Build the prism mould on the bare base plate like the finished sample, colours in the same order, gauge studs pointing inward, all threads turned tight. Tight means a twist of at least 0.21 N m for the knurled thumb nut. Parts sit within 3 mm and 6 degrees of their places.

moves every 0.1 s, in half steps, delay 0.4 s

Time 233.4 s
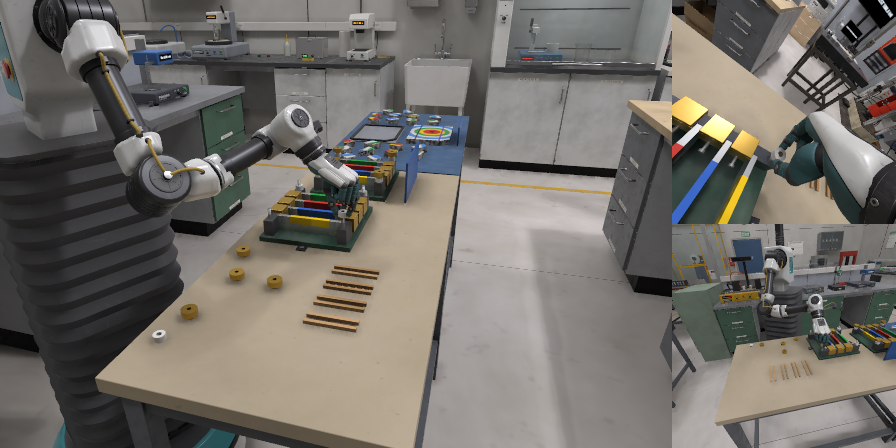C526 R504609497502600500596498471007t516532624i515562626m507545562r490543556l478542551e420575451

R499506502
R499514502499500497500
R498522503
R498524503499500497500
R498520503
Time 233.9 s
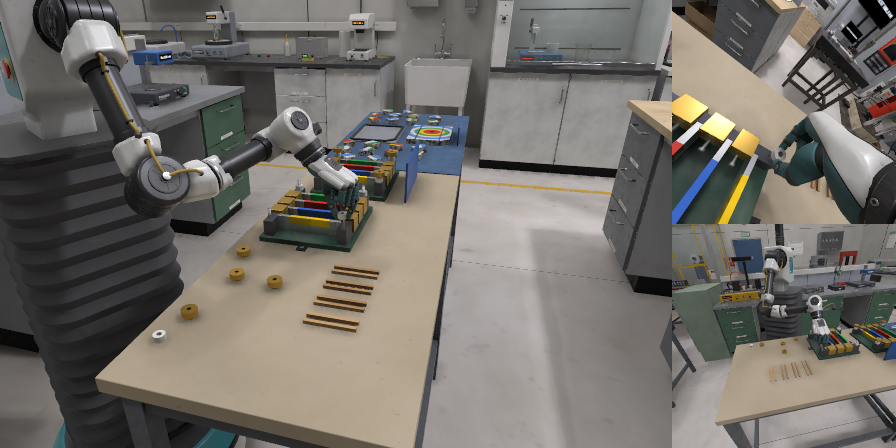C526 R504610496502600500596498471007t516532624i515562626m507545562r490543556l478542551e419575450

R499510502
R499504502
Rt501514496i502485495
hold
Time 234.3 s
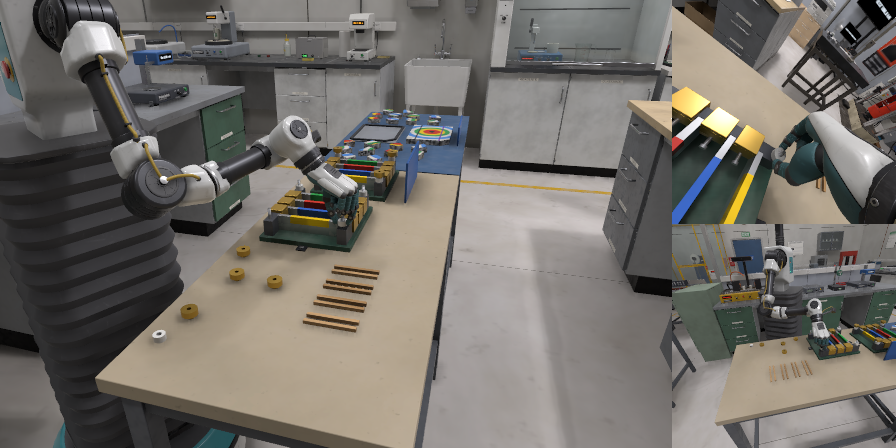C526 R504615497503600499596497471007t516532624i515562626m507545562r490543556l478542551e417577452

hold
R499500502500502500500t501507498i501493498
Rt501500500i500501500
Rt501498500i500502500
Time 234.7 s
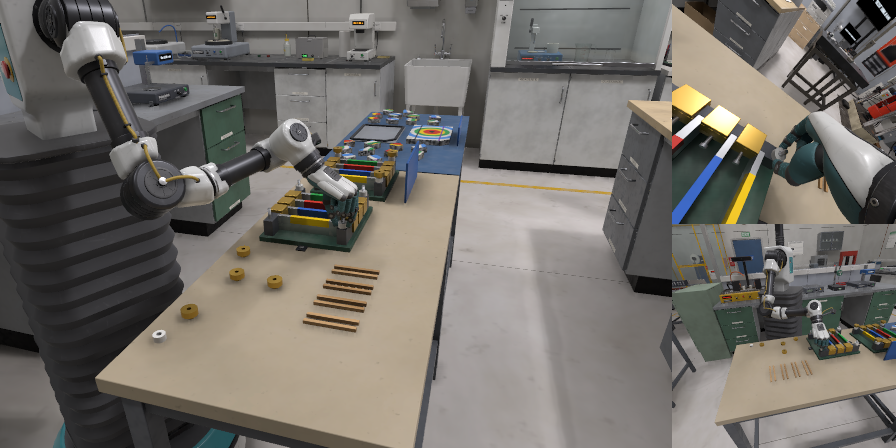C526 R504616497503600500596497471007t515532624i515562626m507545562r490543556l478542551e416578453

R500498500t501496500i500504500
R499492502t500493500i500508500m500500502r500499502l500499501
R499484502t499494500m500497504r500498506l501497503
R499470502t499497500i500503499m500498508r500499504l501498505
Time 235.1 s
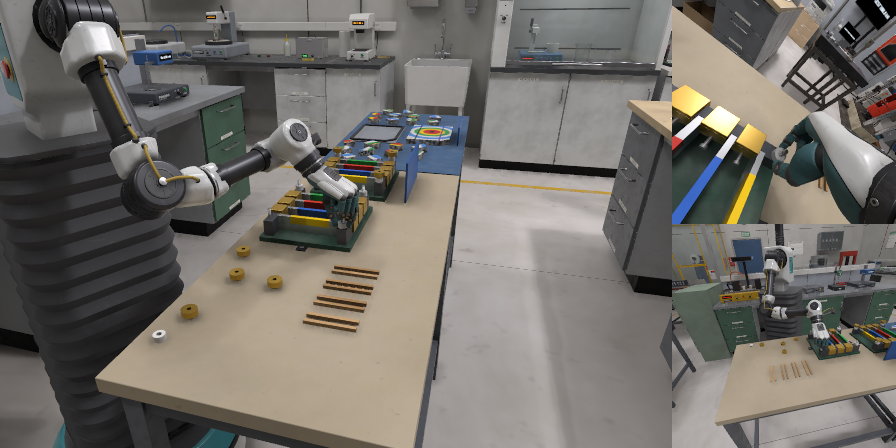C526 R504616497503600500595497470009t515530624i515563626m507545562r490543556l478542551e416578453

R499456502m499499507r500499503l501499503
R499446502i500499500m499501506r500499505l500500502
R499446502m500500502l500500502
R499456502m500500502r500500504
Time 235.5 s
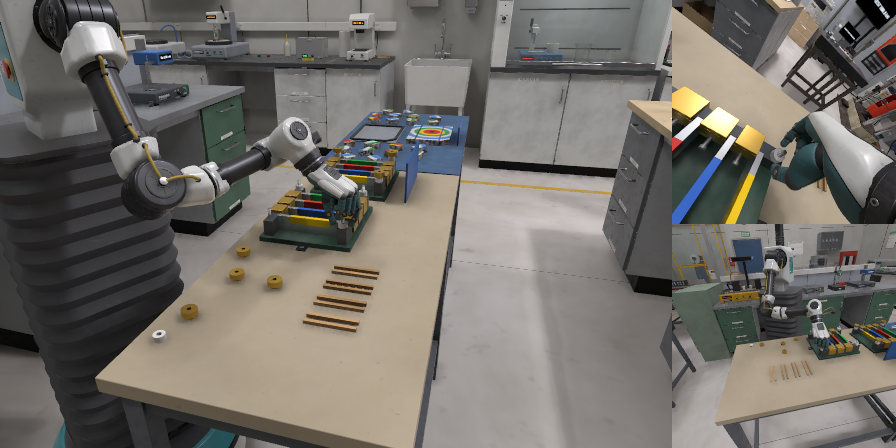C526 R504615497503600500595497470018t515524624i515571626m507543566r490541559l478539553e416578453

R498468503m500500502l501500502
R498482503
Rm500501501l500500502
hold
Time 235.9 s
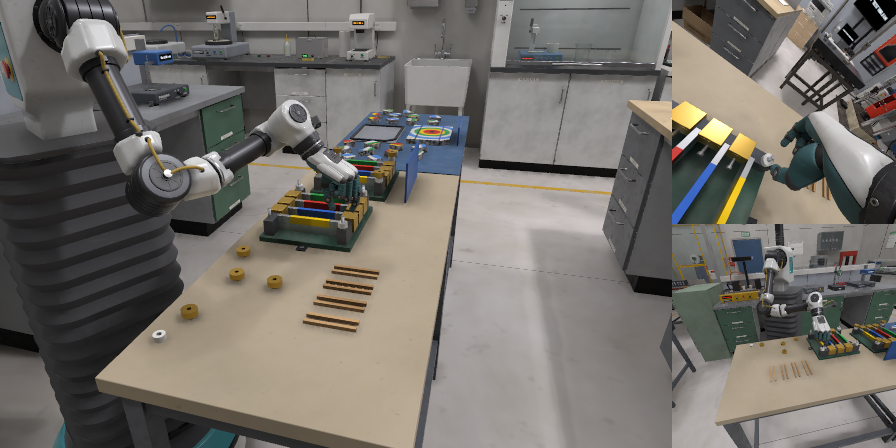C526 R504605497504600500595496470018t515524624i515570626m506543572r490540564l478539557e420574450

Rl500500501
hold
B500502497
B498510488
B497521474
B495533460
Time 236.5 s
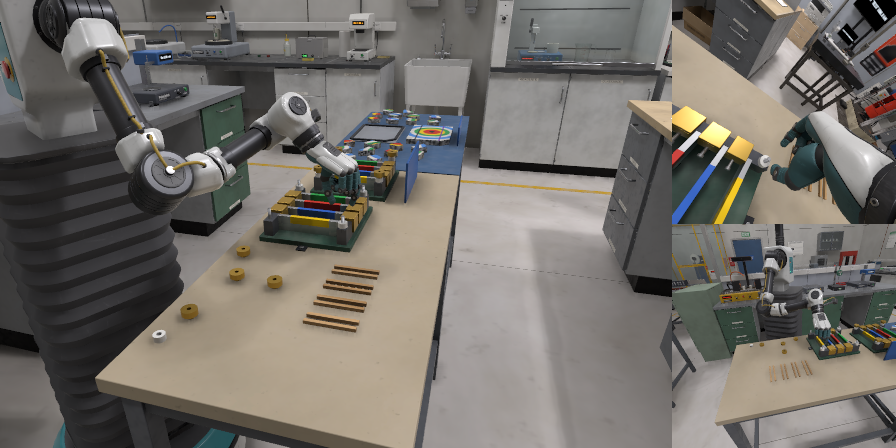C526 R504602497503600500595497470018t515524624i515570626m506544574r490540566l478539559e422573449

B494542448
B493550439
B494556432
B494559429
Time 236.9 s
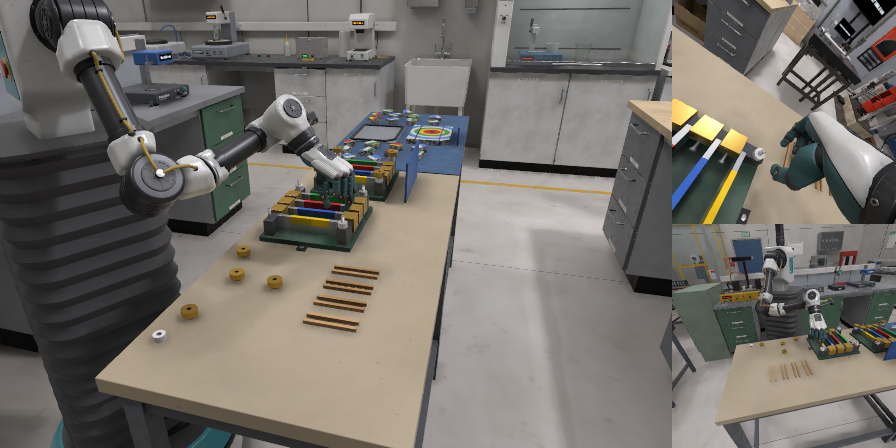C526 R499603492503600500594497466018t515524624i515570626m506544574r490540566l478539559e416573449

B493560426
R503500502 B493558428
B494554433
B495549441
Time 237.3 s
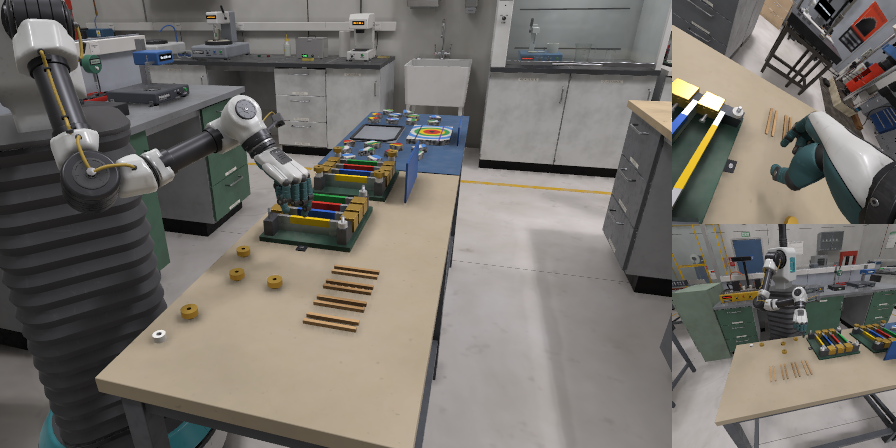C526 R475602481503600499586497449018t515524624i515570626m506544574r490540566l478539559e389573452

B495541450
B496531462
B497519476
B498508490
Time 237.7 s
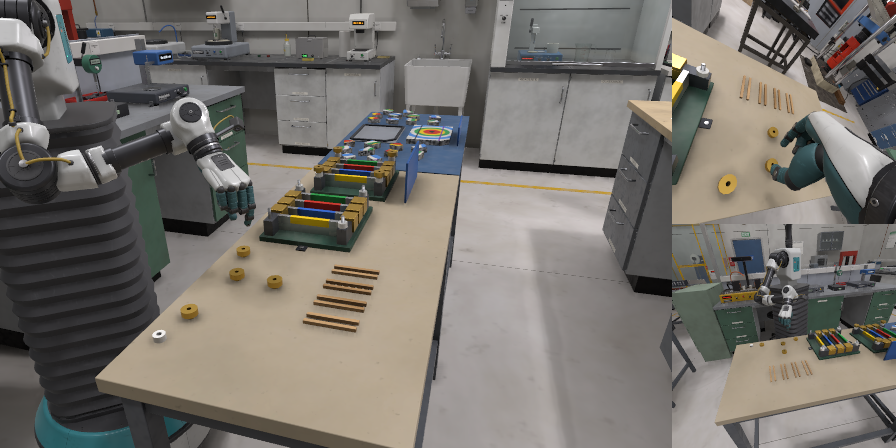C526 R447602472503600498574496433018t515524624i515570626m506544574r490540566l478539559e357572461

hold
hold
hold
hold
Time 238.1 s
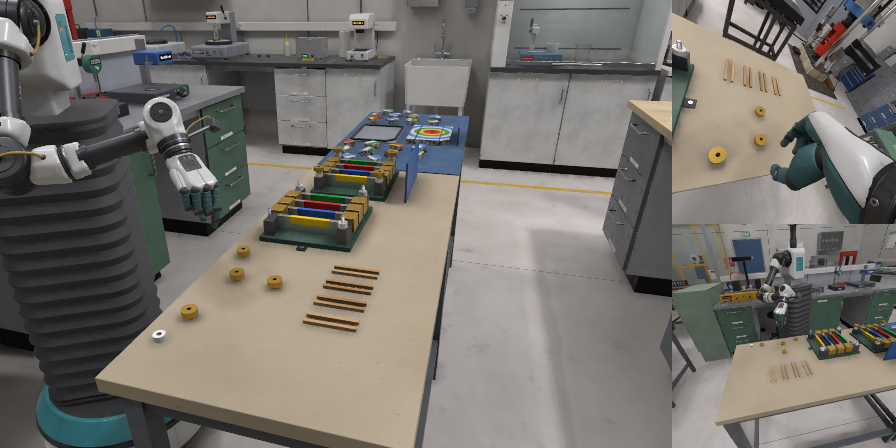C526 R434602471503600498567496426018t515524624i515570626m506544574r490540566l478539559e340572469

hold
hold
hold
hold
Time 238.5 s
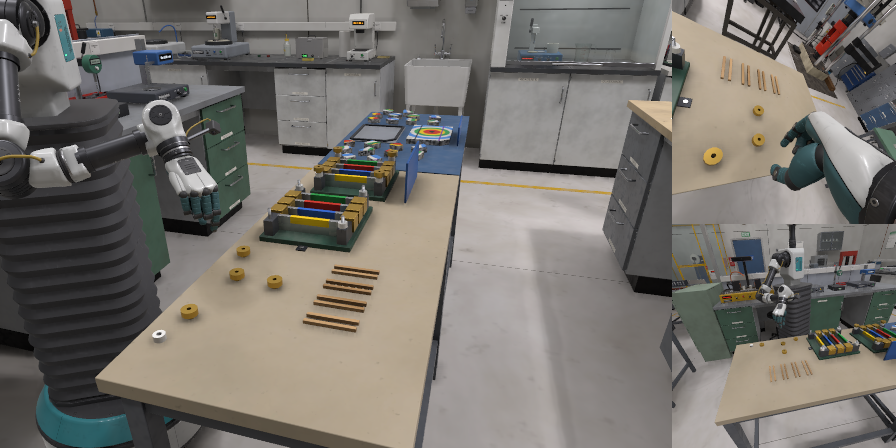C526 R434602469503600498567497426018t515524624i515570626m506544574r490540566l478539559e339572469

R499502490500504500500t500498500i500502500
R497504479500512500500
R491512457500522500500
R487518438502532501500
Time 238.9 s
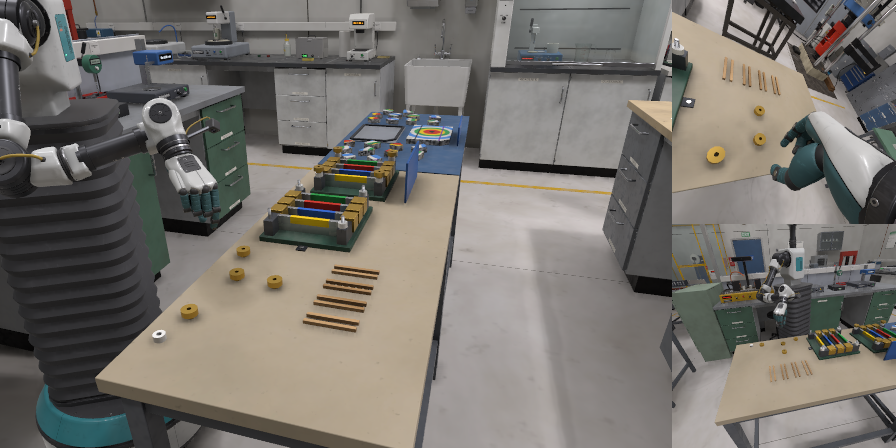C526 R434602470503600498567497426018t515524624i515570626m506544574r490540566l478539559e339573470

R484524415502540501500
R481530401501548503500
R481532394501552503500
R482532392502552501500
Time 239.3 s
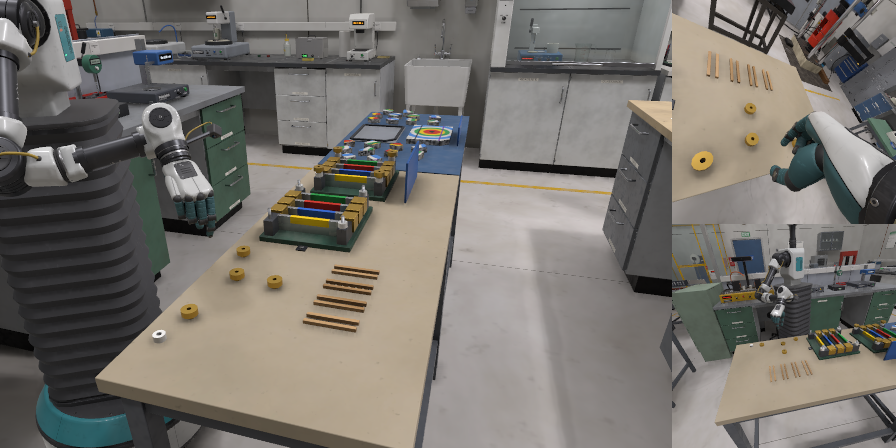C526 R433604464502600498559497419021t515522624i515572626m506544574r490540566l478539559e339571467

R482532392500552500500
R481532394500552500500
R481532401500550500500
R484532412500544500500
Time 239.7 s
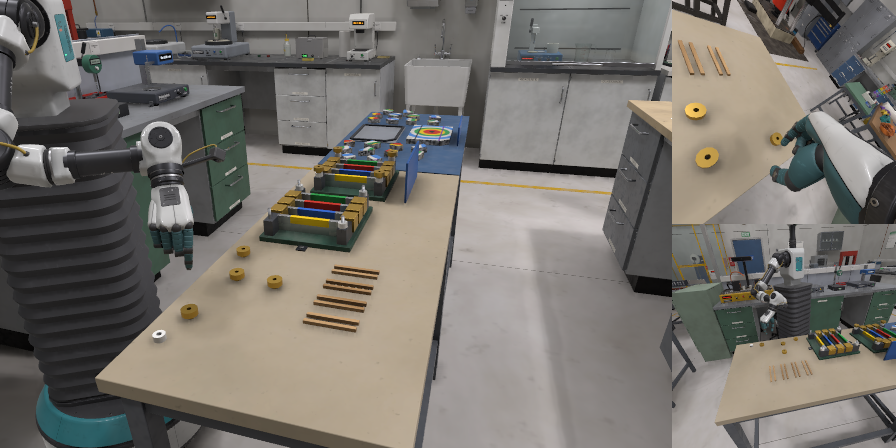C526 R429611443500600499529499404021t515522624i515572626m506544574r490540566l478539559e340564460

R486530432500534500500
R489526453500522500500
R495518478499512502500
R497512493
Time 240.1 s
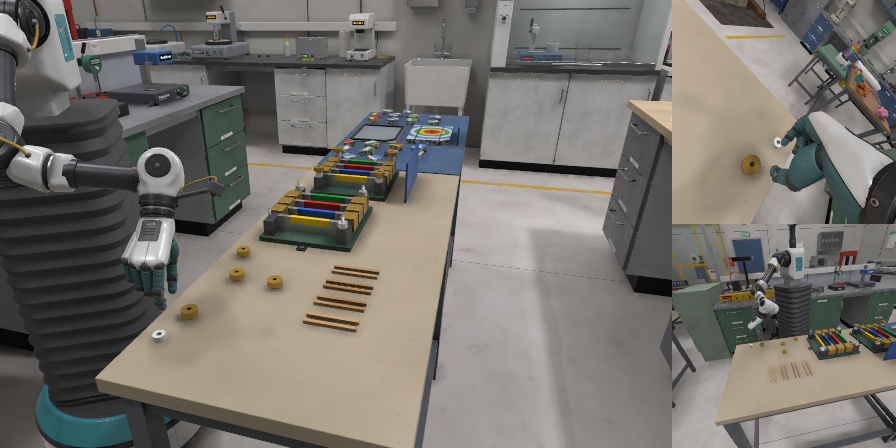C526 R426618422500600500494500400021t515522624i515572626m506544574r490540566l478539559e345561459

R499504502
hold
R499496502
hold
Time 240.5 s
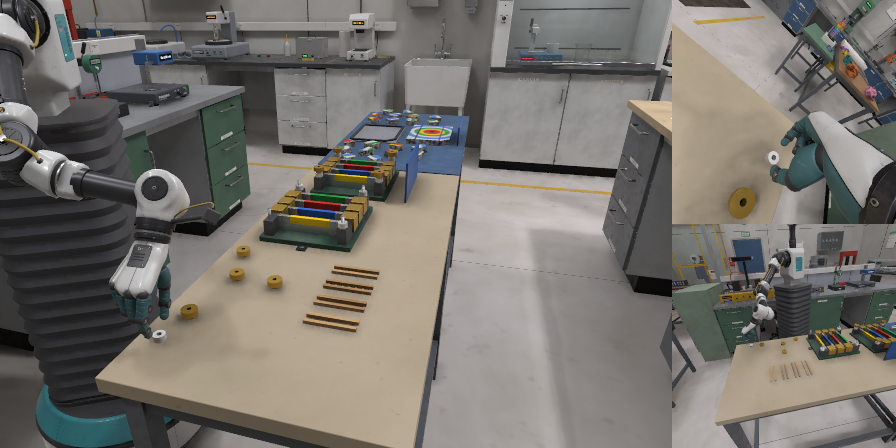C526 R424624413500600501479501402021t515522624i515572626m506544574r490540566l478539559e352562463

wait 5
R496500502
R496508502
R498516503
R500518504
R498514503499502497500
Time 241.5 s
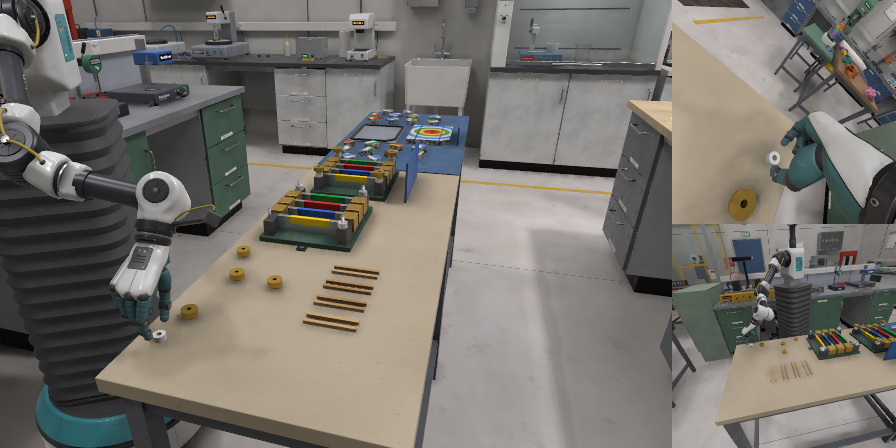C526 R424624413499600500479500402021t515522624i515572626m506544574r490540566l478539559e352563464

R499510502
hold
hold
hold
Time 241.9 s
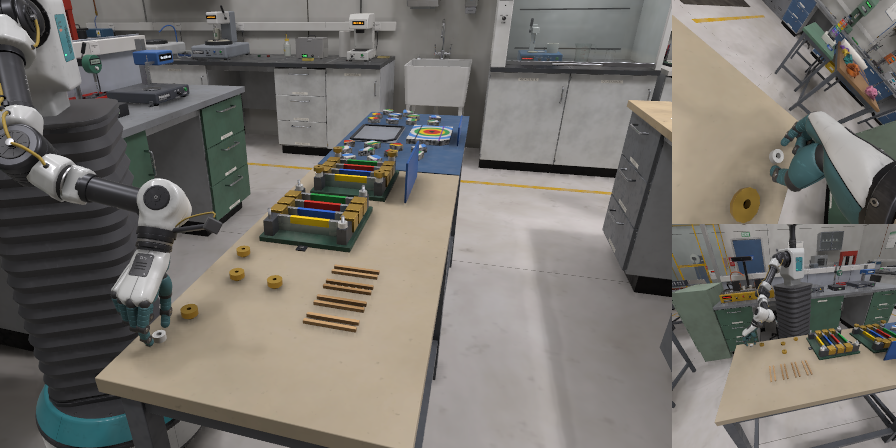C526 R424628413499600500479500402021t515522624i515572626m506544574r490540566l478539559e353564466

Rt500505500i500494500
hold
Rt500505500i500494500
Rt500504500i500493499
Rt500503500i500493499
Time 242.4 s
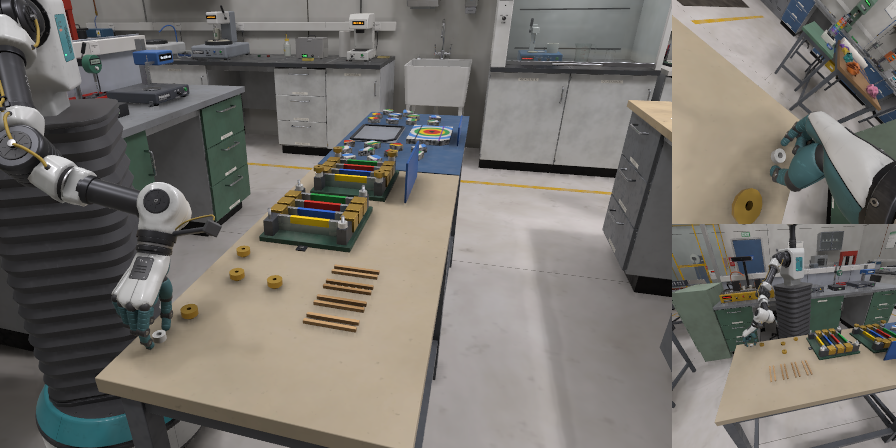C526 R424629413501600500478500402021t515522624i515572626m506544574r490540566l478539559e353565466

Rt500503500i500494500
Rt500501500i500500501
Rt500504499i501496499
Rt501510497i502490496m500500497r500500497l501501498
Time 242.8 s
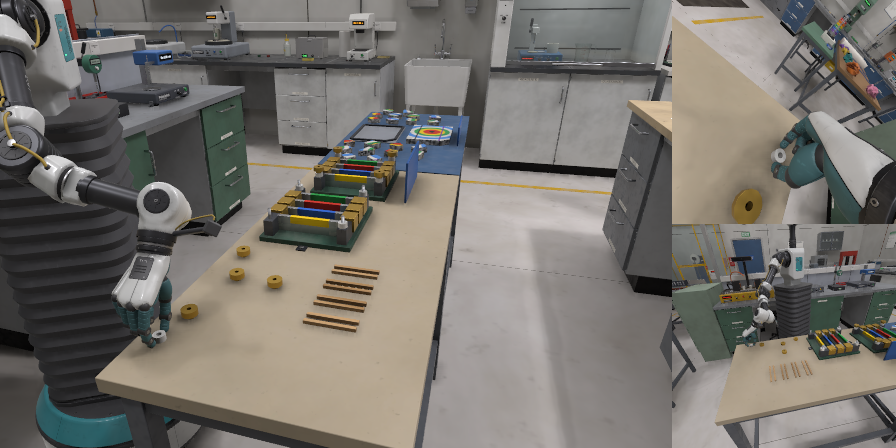C526 R424629413501600500478500402012t515528624i515566626m506544574r490540566l478539559e353565466

Rt501513496i502486495
Rt501510497i502490496m500500497r500500497l501501497
Rt500506499i500495499m500500497r500500497
Rt500504499i500496499m500500497l500500498
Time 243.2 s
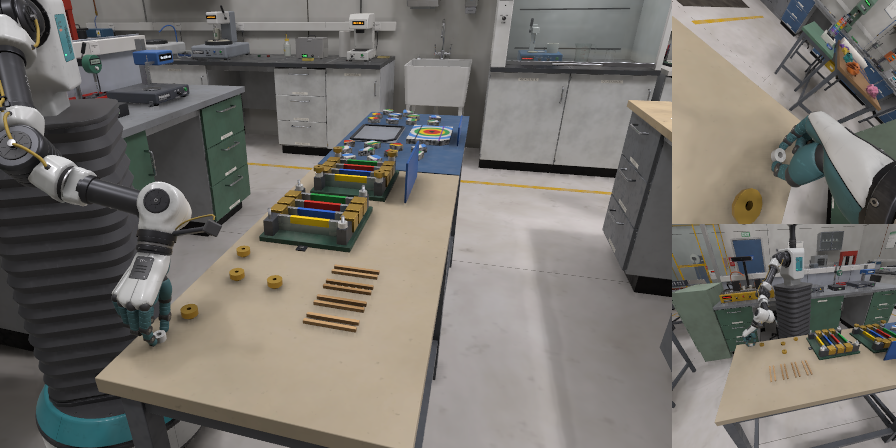C526 R424629413501600500478500402010t515529624i515563626m506544574r490540566l478539559e353565466

R498488503m500500497r500500497l500500498
R500476507499498502500t501506498i501495498m500500497l500500498
R506462520500490500500t501505499i501496499m500500497r500501498l500501498
R513454539500482500500t500505499
